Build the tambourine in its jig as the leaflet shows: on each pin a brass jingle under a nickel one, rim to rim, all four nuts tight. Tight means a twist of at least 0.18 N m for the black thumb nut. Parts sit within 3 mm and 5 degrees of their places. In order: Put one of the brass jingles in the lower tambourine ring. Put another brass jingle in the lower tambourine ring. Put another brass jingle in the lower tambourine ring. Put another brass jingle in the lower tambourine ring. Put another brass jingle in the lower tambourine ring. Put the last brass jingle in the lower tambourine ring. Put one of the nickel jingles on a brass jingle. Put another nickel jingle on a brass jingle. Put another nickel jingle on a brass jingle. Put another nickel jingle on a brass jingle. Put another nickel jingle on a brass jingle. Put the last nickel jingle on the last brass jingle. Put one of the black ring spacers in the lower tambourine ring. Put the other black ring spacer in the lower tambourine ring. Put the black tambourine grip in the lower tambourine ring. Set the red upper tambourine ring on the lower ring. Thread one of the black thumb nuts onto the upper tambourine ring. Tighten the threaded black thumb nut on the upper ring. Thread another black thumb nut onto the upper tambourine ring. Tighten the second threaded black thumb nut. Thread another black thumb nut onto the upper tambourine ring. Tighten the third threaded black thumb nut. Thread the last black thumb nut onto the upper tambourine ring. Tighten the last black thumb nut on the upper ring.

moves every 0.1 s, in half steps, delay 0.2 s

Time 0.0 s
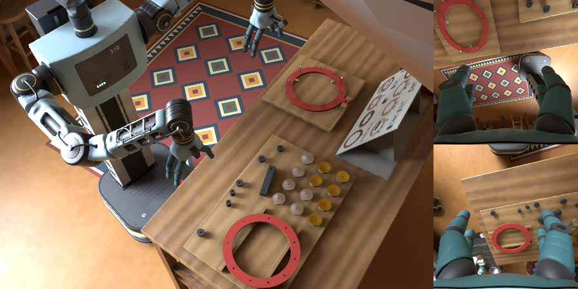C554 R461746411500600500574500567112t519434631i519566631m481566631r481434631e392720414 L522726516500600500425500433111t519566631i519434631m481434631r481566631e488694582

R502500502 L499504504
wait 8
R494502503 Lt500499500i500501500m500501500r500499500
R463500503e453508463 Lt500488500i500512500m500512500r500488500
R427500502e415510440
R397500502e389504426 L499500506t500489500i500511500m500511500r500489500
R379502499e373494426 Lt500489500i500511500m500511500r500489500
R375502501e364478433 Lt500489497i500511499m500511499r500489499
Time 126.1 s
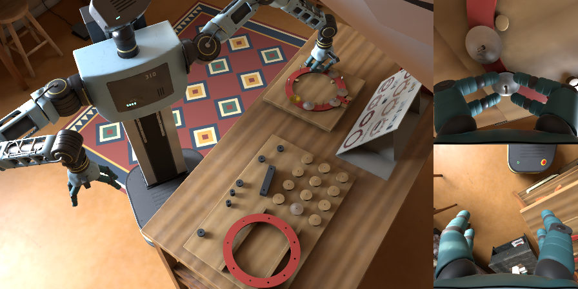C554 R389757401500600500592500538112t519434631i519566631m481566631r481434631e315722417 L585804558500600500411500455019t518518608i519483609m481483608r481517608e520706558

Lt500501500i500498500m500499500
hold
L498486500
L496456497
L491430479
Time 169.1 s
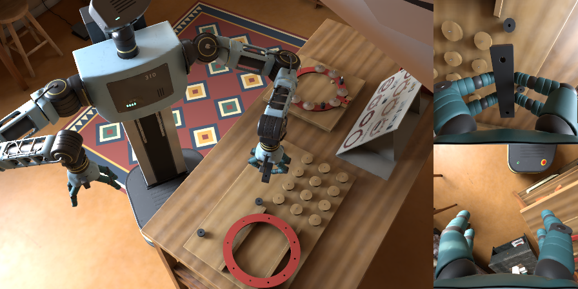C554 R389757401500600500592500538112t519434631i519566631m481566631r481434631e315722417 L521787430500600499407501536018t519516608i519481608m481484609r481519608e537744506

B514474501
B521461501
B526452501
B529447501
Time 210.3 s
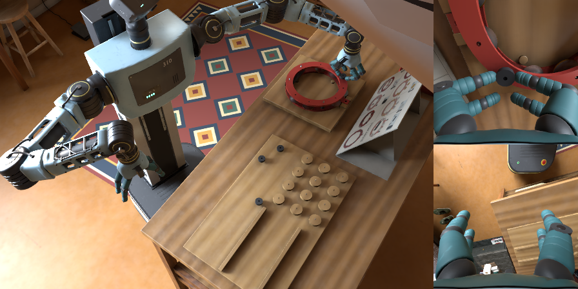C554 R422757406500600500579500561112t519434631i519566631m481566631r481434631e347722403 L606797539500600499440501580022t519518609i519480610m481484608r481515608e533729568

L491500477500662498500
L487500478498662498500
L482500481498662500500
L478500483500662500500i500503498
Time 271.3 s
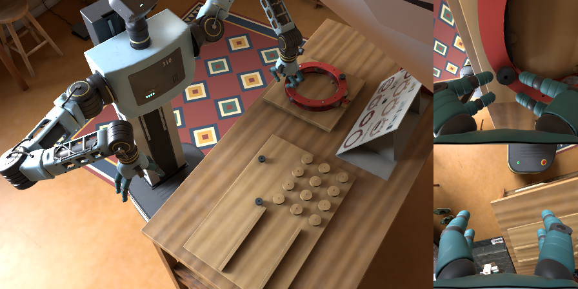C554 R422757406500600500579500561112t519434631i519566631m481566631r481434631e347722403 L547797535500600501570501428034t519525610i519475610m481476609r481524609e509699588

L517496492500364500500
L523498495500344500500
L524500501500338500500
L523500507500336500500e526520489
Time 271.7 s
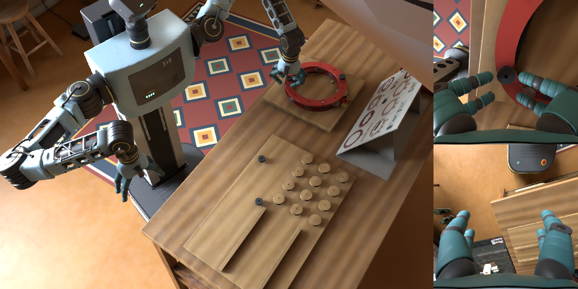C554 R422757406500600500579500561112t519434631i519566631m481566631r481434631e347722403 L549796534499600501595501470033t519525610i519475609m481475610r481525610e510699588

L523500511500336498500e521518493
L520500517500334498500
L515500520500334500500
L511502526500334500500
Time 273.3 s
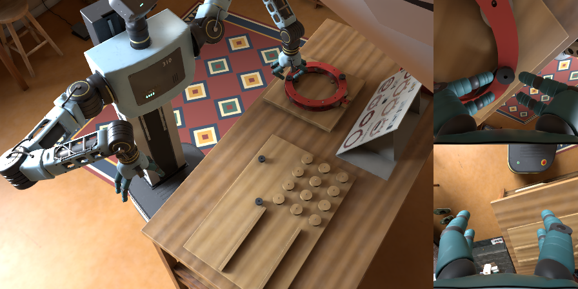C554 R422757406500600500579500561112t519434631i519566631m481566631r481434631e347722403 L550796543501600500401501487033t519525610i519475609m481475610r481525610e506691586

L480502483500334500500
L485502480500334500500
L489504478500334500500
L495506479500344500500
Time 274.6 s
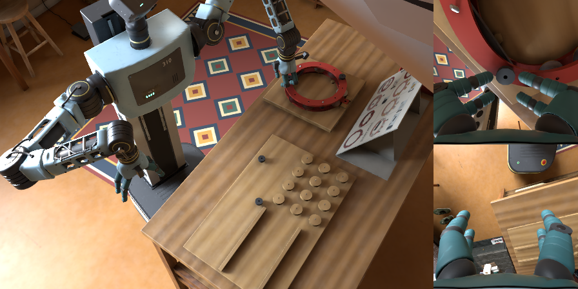C554 R422757406500600500579500561112t519434631i519566631m481566631r481434631e347722403 L546797537500600501529501404033t519525610i519475609m481475610r481524610e510686579

Lt500499500i500501500m500501500r500499500
Lt500498499i500503498m500503498r500497498
Lt500497498i500505497m500506497r500495497
L499500504500508500500i500506496m500507496r500494496
L498500512500548500500t500497498r500496498
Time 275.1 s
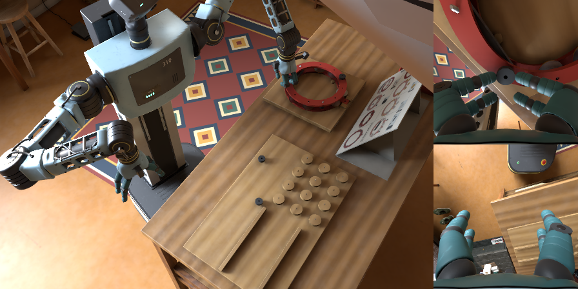C554 R422757406500600500579500561112t519434631i519566631m481566631r481434631e347722403 L546797537500600501529501404023t519520609i519480608m481480608r481519608e510686579

L498500518500598500500t500496498i500507497m500504499r500496499
L501500524500636500500
L502500527500656500500
L508500527500664500500
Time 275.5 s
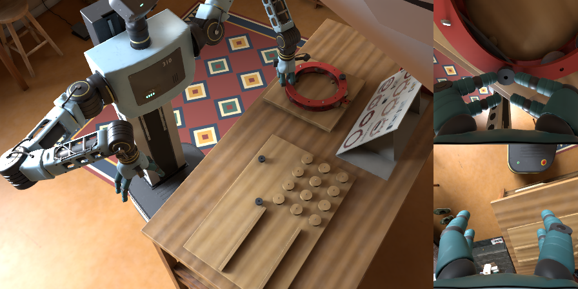C554 R422757406500600500579500561112t519434631i519566631m481566631r481434631e347722403 L546797538500600501501501400020t519518608i519482608m481486605r481514606e510687580

L513500524500666500500
L517500521500666500500t500496499i500506498m500499501r500500501
L520500515500666500500t500497499i500505498r500501501
L523500509500666500500
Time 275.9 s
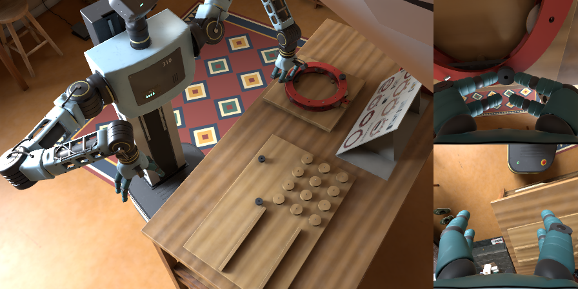C554 R422757406500600500579500561112t519434631i519566631m481566631r481434631e347722403 L548797542500600500424501435020t519518608i519482608m481487606r481513605e507688583

L524502503500666500500i500504498m500498501r500502501
L523502497500666500500t500498499r500502501
L521500491500668500500i500503498m500498501r500502501
L518500486500668500500
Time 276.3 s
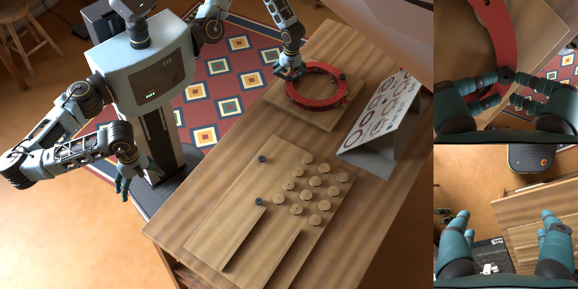C554 R422757406500600500579500561112t519434631i519566631m481566631r481434631e347722403 L552797543500600500402500518021t519518609i519481609m481486607r481514607e507691585

L513500482498668500500i500504498
L509502479498666500500
L503502478500666500500i500505497m500501499r500499499
L497502477500666498500
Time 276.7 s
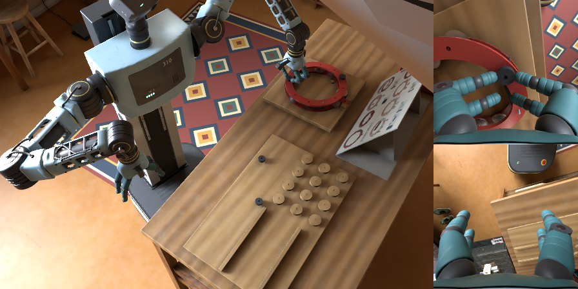C554 R422757406500600500579500561112t519434631i519566631m481566631r481434631e347722403 L555797540500600499453501588021t519518609i519481609m481485607r481515607e509695586

L491500477500666498500
L487500478500666500500t500497499
L480500481500666500500
L478500485500666500500e516526500
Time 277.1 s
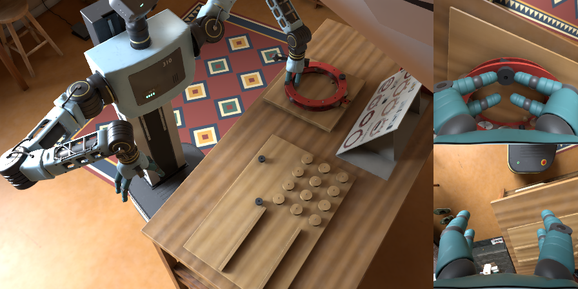C554 R422757406500600500579500561112t519434631i519566631m481566631r481434631e347722403 L555797536499600500539501592021t519519609i519481609m481485607r481514606e511698586

L473500490500666500500
L472500496500666500500
L471502502500666500500
L473502508500666500500
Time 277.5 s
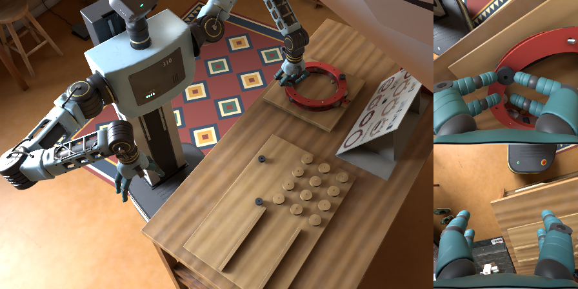C554 R422757406500600500579500561112t519434631i519566631m481566631r481434631e347722403 L552797534499600501596501527021t519518609i519481609m481485607r481514606e512700587

L474500513500658500500t500498499i500504498m500499501r500501501
L480500511500616500500
L489500509500568502500
hold
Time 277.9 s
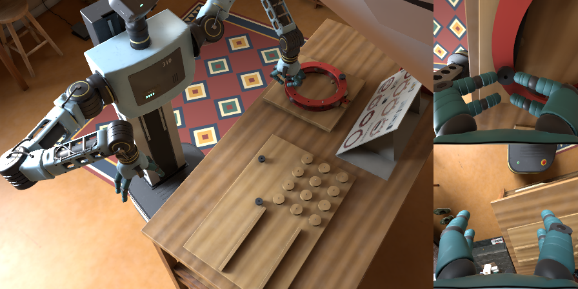C554 R422757406500600500579500561112t519434631i519566631m481566631r481434631e347722403 L548797534500600501582501443021t519518609i519481609m481485607r481515607e510699588

hold
hold
hold
Li500503499
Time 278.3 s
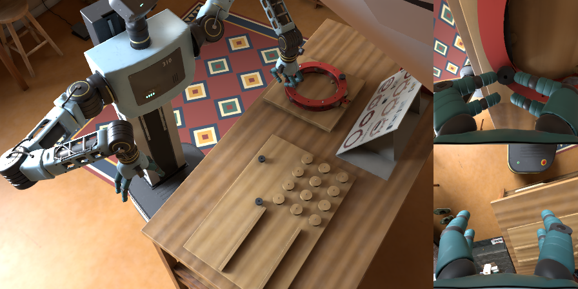C554 R422757406500600500579500561112t519434631i519566631m481566631r481434631e347722403 L547797535499600501570501428021t519519609i519481609m481485607r481515607e509698588

Lt500499500i500501500
Lt500501500i500499500m500499500r500501500
Lt500504500i500497500m500497500r500503500
Lt500505500i500495500m500494500r500506500
Lt500506500i500494500m500492501r500508501
Lt500503501i500497500m500494502r500507502
Lt500501500m500496502
L498502502500492498500
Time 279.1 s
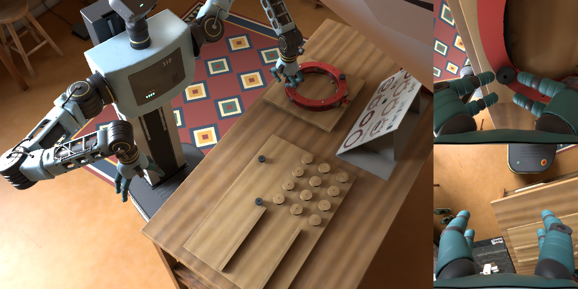C554 R422757406500600500579500561112t519434631i519566631m481566631r481434631e347722403 L547797535499600501570501428031t519524609i519476609m481480608r481520608e509698588

L504498499500450498500
L511496493500402500500m500499500
L519496493500364500500
L523498495500344500500
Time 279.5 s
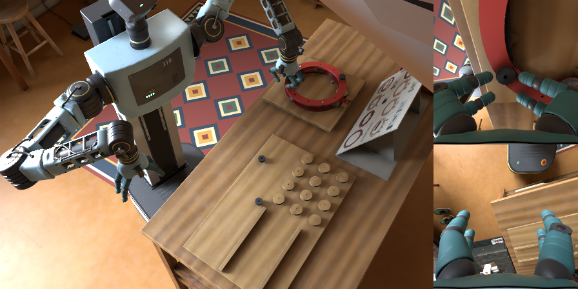C554 R422757406500600500579500561112t519434631i519566631m481566631r481434631e347722403 L547797535500600501574501432033t519525609i519475609m481476609r481524609e509698588

L524500501500338500500e527524492
L524500505500336498500
L522500513500334498500
L520500517500334498500
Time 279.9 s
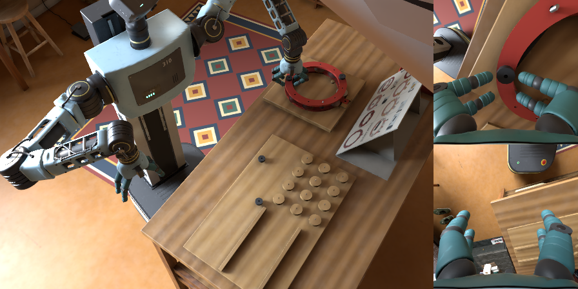C554 R422757406500600500579500561112t519434631i519566631m481566631r481434631e347722403 L551797534499600501600501503033t519525609i519475609m481475609r481525609e511699587

L515500522500334500500
L511500524500334500500
L504502527500334500500
L500502528500336500500
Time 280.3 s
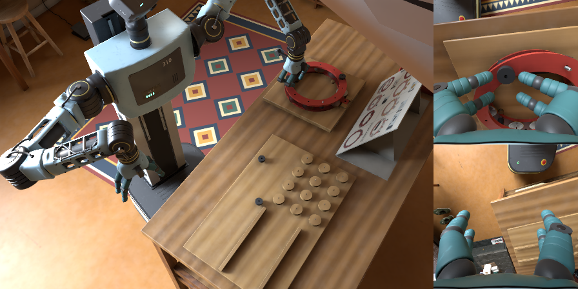C554 R422757406500600500579500561112t519434631i519566631m481566631r481434631e347722403 L554796535499600500560501580033t519525609i519475609m481475609r481525609e511699587

L494502527500336500500
L488500527500336500500
L483500524500334500500
L479500521500334500500
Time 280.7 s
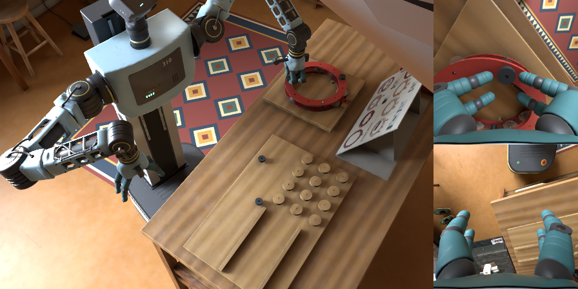C554 R422757406500600500579500561112t519434631i519566631m481566631r481434631e347722403 L555797539500600499476501597033t519525609i519475609m481475609r481525609e510696587

L475500517500334500500e503490490
L474500511500334500500
L471502504500334500500
L472500498500334500500
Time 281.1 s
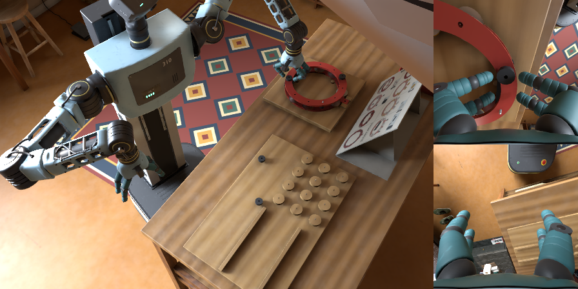C554 R422757406500600500579500561112t519434631i519566631m481566631r481434631e347722403 L552796542500600499409501542033t519525609i519475609m481475609r481525609e508692586

L473500492500334500500
L475500489500334500500
L480502485500334500500
L484502482500334500500
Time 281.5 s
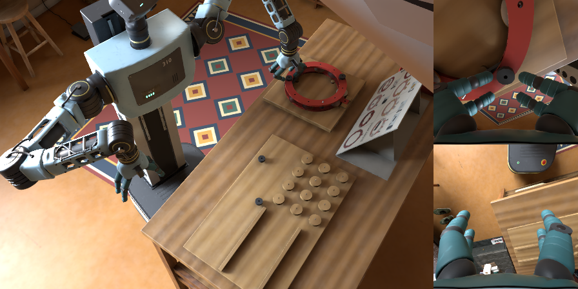C554 R422757406500600500579500561112t519434631i519566631m481566631r481434631e347722403 L548796542501600500411501455033t519525609i519475609m481475609r481525609e507689584

L489504478500336500500
L495506477500344500500
L496506483500384500500
L499504492500432500500
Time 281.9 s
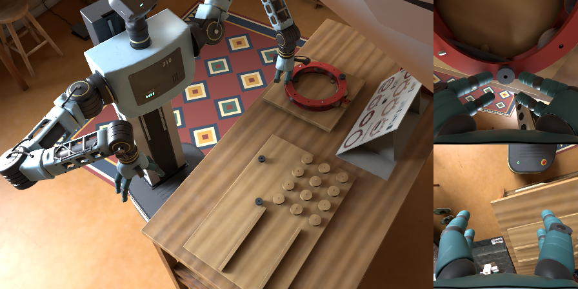C554 R422757406500600500579500561112t519434631i519566631m481566631r481434631e347722403 L546797539501600501479501402033t519525609i519475609m481475609r481525609e508686581

hold
L498502502
hold
hold
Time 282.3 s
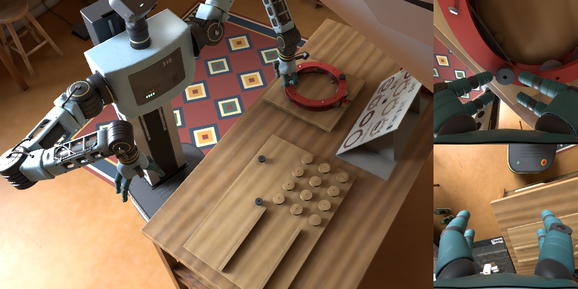C554 R422757406500600500579500561112t519434631i519566631m481566631r481434631e347722403 L546797537500600501528501404033t519525609i519475609m481475609r481525609e511686579

hold
Lt500495500i500505500m500505500r500495500
hold
Lt500495500m500505500r500495500
Lt500499499i500502499m500502499r500498499
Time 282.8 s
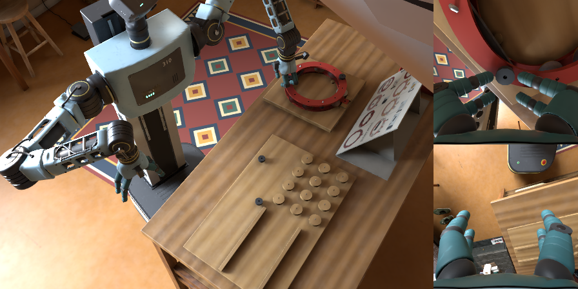C554 R422757406500600500579500561112t519434631i519566631m481566631r481434631e347722403 L546797537500600501529501404029t519522609i519477609m481477609r481523609e511686579

Lt500497499i500505498m500504498r500496498
Lt500496497i500507496m500506496r500494496
L497500504500508500500i500507496m500506497r500494497
L497500510500550500500t500496498i500507496m500505498r500495498
L498500518500598500500
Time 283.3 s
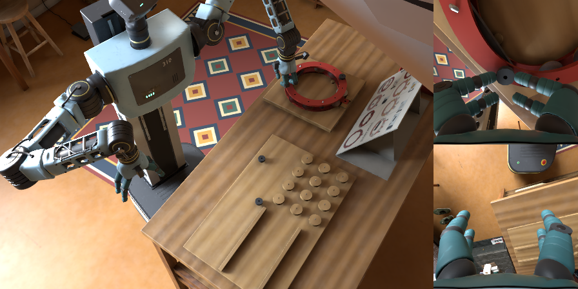C554 R422757406500600500579500561112t519434631i519566631m481566631r481434631e347722403 L546797537500600501529501404021t519518608i519481609m481483608r481517607e511686579

L501500524500638500500i500507497
L504500527500656500500i500506497r500500501
L511500526500662500500t500497499i500505498m500499501r500501501
L515500524500666500500t500498499i500504498m500498501r500502501
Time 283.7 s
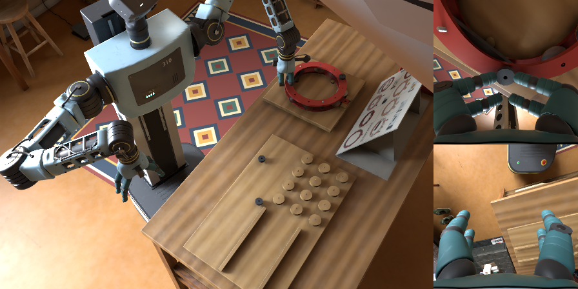C554 R422757406500600500579500561112t519434631i519566631m481566631r481434631e347722403 L546797539500600501491501400020t519518608i519481609m481487606r481512605e510686580

L517500521500666500500t500498500m500497502r500503502
L520500515500666500500i500503499m500497502
L523500509500666500500r500502501
L524500503500666500500t500498499
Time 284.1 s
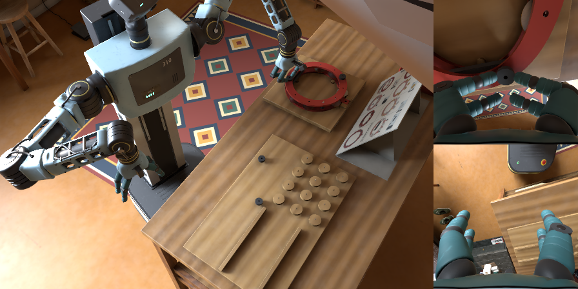C554 R422757406500600500579500561112t519434631i519566631m481566631r481434631e347722403 L548797542501600500417501444021t519518609i519481609m481486607r481514607e508688583

L523502497500668500500t500499499i500503498m500499500r500502500
L521502491500668500500i500502498m500499500
L518502486500666500500
L513500482500666500500t500498499i500504498m500501500r500499500
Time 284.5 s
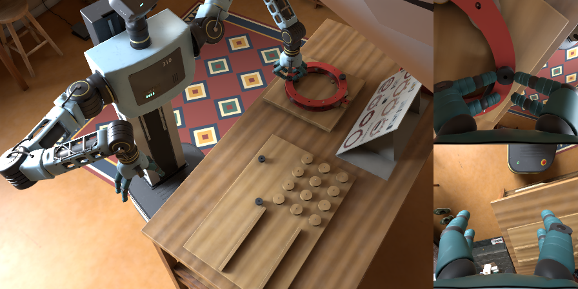C554 R422757406500600500579500561112t519434631i519566631m481566631r481434631e347722403 L552797543500600500404501529021t519518609i519481610m481484608r481516608e508692585

L507500479500666500500t500497498i500506497m500503498r500497499
L503500476500666500500t500496498i500507497r500496498
L497500475500666500500i500506497r500497499
L493500477498666500500t500497499r500499500
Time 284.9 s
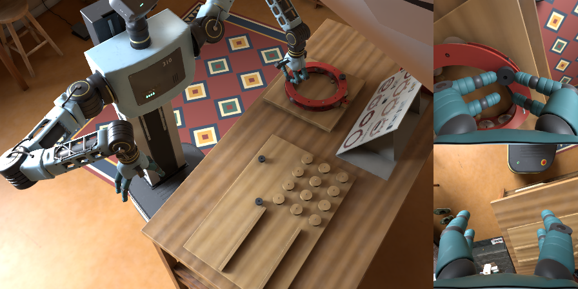C554 R422757406500600500579500561112t519434631i519566631m481566631r481434631e347722403 L555797540500600499463500593021t519518609i519481609m481484608r481516608e510696586

L487500478498666500500t500498499i500504498m500499501r500501501
L480500481498666500500i500503498m500498501r500502501
L478500487500666500500t500499499r500503501e516526498
L473500490500666498500i500502499m500498502
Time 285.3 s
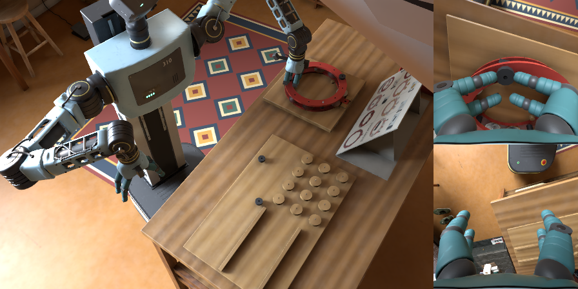C554 R422757406500600500579500561112t519434631i519566631m481566631r481434631e347722403 L555797536499600499549501587021t519518609i519481609m481486606r481514607e512699586

L472500496500666500500i500503499m500499501
L471500502500666500500t500497499i500504498m500501500r500499500
L473500508500666500500i500506497m500502498r500498499
L474500513500658500500r500497499
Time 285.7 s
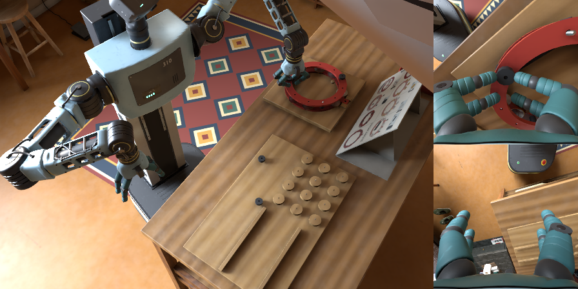C554 R422757406500600500579500561112t519434631i519566631m481566631r481434631e347722403 L551797534499600500599501516022t519519609i519481609m481484608r481516608e511700587

L480500511500618500500i500505497m500501499r500499499
Li500504498m500500501
Lt500498499i500503498m500499501r500502501
Lm500498501
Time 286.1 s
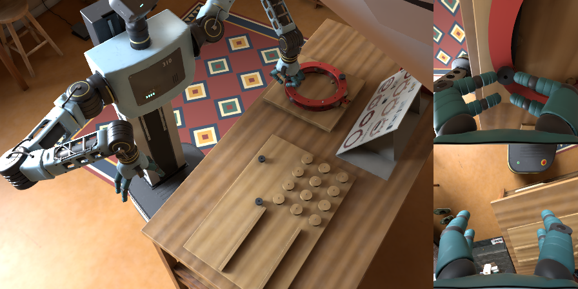C554 R422757406500600500579500561112t519434631i519566631m481566631r481434631e347722403 L548797535500600501578501437021t519518609i519481609m481486606r481514607e509698588

Lt500499499i500502498m500498501
Li500502499
hold
Lt500499500i500501500m500501500
Lt500501500i500499500m500500499r500501500
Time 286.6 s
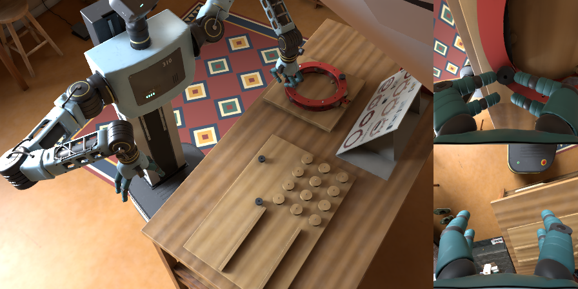C554 R422757406500600500579500561112t519434631i519566631m481566631r481434631e347722403 L547797535500600501570501428022t519519609i519480610m481484608r481516608e509698588

Lt500503500i500497500m500497500r500503500
Lt500505500i500495500m500495500r500505500
Lt500506500i500495500m500493501r500507501
Lt500504500i500497500m500494501r500506501
hold
L500502502500494500500m500497501
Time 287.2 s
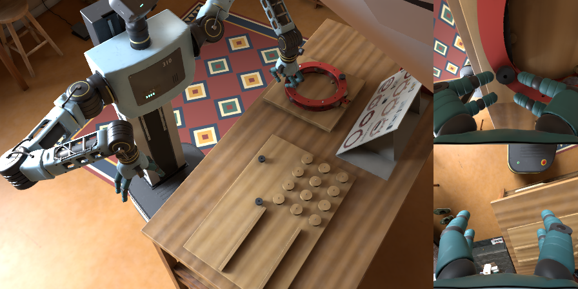C554 R422757406500600500579500561112t519434631i519566631m481566631r481434631e347722403 L547797535500600501570501428033t519524609i519475610m481479608r481521608e509698588

L504500499500454500500r500502501
L511496495500410500500r500501501
L517496494500372500500
L521498497500356500500
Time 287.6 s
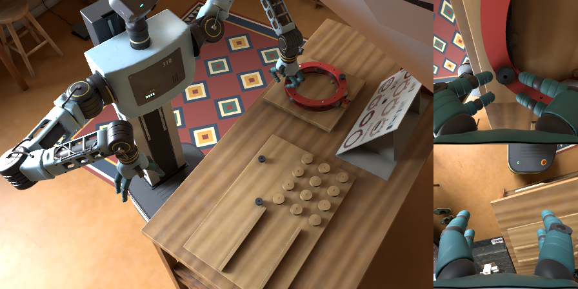C554 R422757406500600500579500561112t519434631i519566631m481566631r481434631e347722403 L547797535499600501577501436034t519525609i519475610m481475609r481524609e509698588

L522500499500350500500e527524492
L522500503500348498500
L521500509500346498500
L518500515500346498500
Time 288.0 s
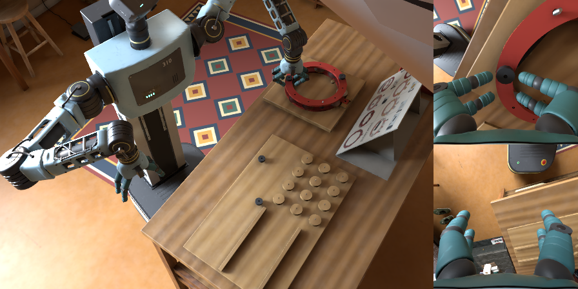C554 R422757406500600500579500561112t519434631i519566631m481566631r481434631e347722403 L551797534499600500600501507034t519525609i519475610m481475609r481525610e511699587

L516500518500346500500
L511502522500346500500
L509502525500346500500
L504502527500346500500
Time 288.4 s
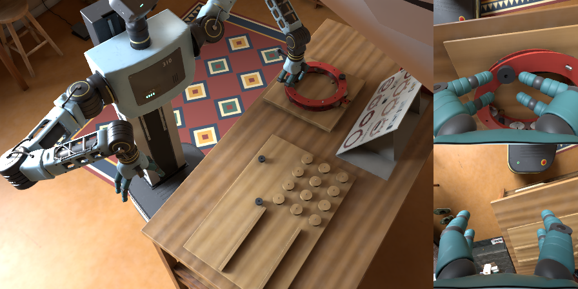C554 R422757406500600500579500561112t519434631i519566631m481566631r481434631e347722403 L554797535499600500562501578034t519525609i519475610m481475609r481525610e511699587

L498500526500346500500
L494500525500346500500
L489500525500346500500
L485500522500346500500e503494494
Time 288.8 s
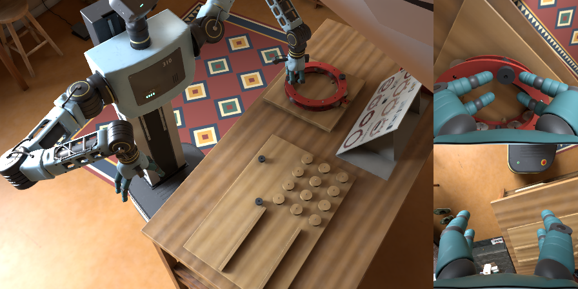C554 R422757406500600500579500561112t519434631i519566631m481566631r481434631e347722403 L555797539500600499484501599034t519525609i519475610m481475609r481525610e510697586

L479500519500346500500
L478500515500346500500
L474500511500346500500
L473502506500348500500
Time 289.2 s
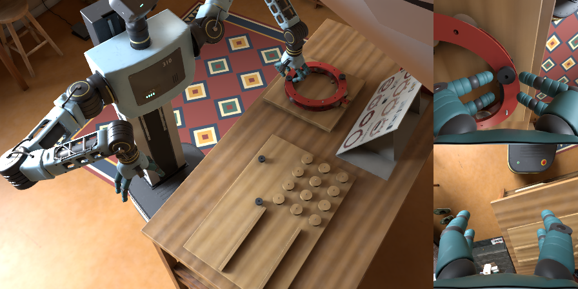C554 R422757406500600500579500561112t519434631i519566631m481566631r481434631e347722403 L553797542500600499416501554034t519525609i519475610m481475609r481525610e508694586

L474502500500346500500
L474502496500346500500
L477500491500346500500
L479500489500346500500
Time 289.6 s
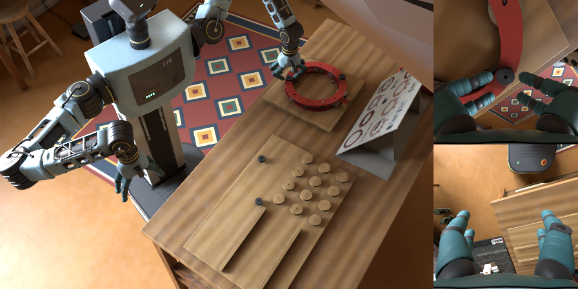C554 R422757406500600500579500561112t519434631i519566631m481566631r481434631e347722403 L549797543501600500403501475034t519525609i519475610m481475609r481525610e507690584

L482504485500346500500
L486506482500354500500
L490506486500392500500
hold
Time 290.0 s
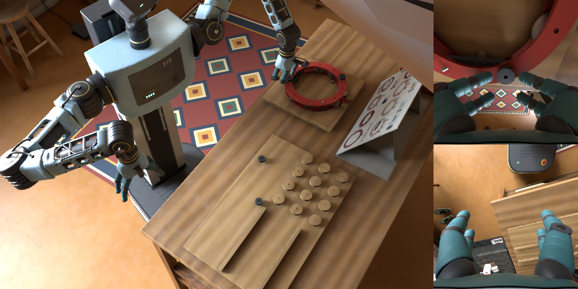C554 R422757406500600500579500561112t519434631i519566631m481566631r481434631e347722403 L546797540501600501453501412034t519525609i519475610m481475609r481525610e508686581

L496502499500474500500
hold
hold
hold
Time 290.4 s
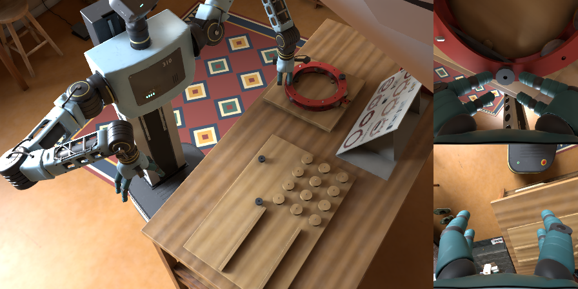C554 R422757406500600500579500561112t519434631i519566631m481566631r481434631e347722403 L546797539500600501488501401034t519525609i519475610m481475609r481525610e509686579

Lt500495500i500504499m500505500r500496499
hold
Lt500495500i500504500m500505500r500495500
Lt500495500i500505500m500505500r500495500
Lt500495500i500505500m500505500r500495500
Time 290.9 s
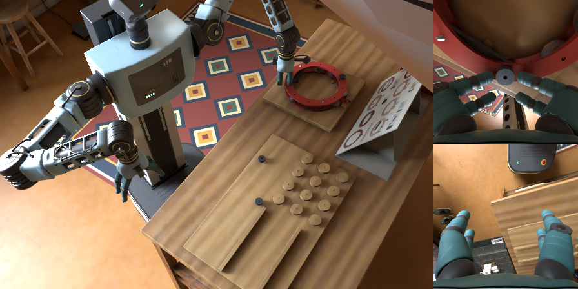C554 R422757406500600500579500561112t519434631i519566631m481566631r481434631e347722403 L546797539500600501489501401028t519521609i519477609m481478609r481522609e509686579

Lt500500499i500503500m500505500r500495500
Lt500501499i500500499m500505500r500495500
Lm500505500r500495500
Lm500505500r500495500
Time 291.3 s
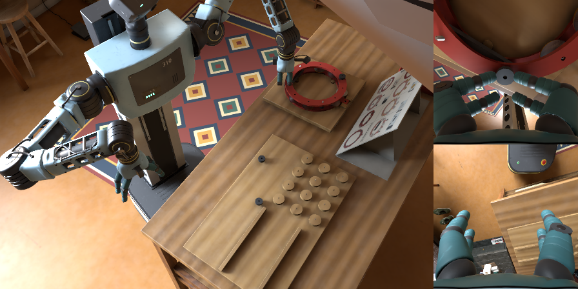C554 R422757406500600500579500561112t519434631i519566631m481566631r481434631e347722403 L546797539500600501489501401022t519518610i519480610m481484609r481517609e509686579

Lm500505500r500495500
Lm500505500r500495500
Lm500505500r500495500
Lm500505500r500495500
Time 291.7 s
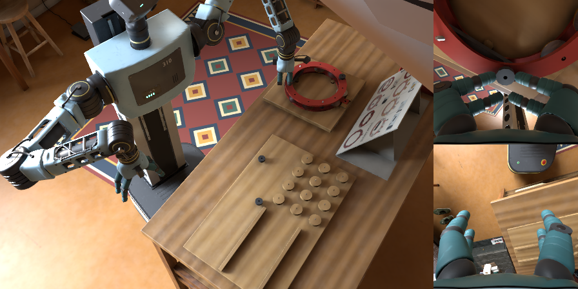C554 R422757406500600500579500561112t519434631i519566631m481566631r481434631e347722403 L546797539500600501489501401024t519519609i519479609m481489609r481511609e509686579

Lt500498499i500504498m500503498r500497498
Lt500493495i500512493m500509492r500492492
Lt500488492i500518487m500514486r500486486
L497500504500508500500t500488491i500518486m500515485r500485485
L501500510500548500500t500488492i500518487r500485487
